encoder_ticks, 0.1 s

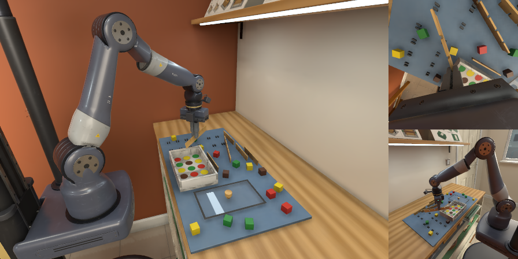R joints -27 33 86 0 62 -20, 461 203 100, -2 -2 -100, 74 -68 0, 3. Torso joints 498. Base. Camera 250 -600 509, 23 88 -42, 96 -27 -5
1741,2427,3025,2044,2755,1817,3,498,0,0,2048

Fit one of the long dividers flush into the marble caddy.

1772,2401,3068,2034,2742,1688,0,498,0,0,2048
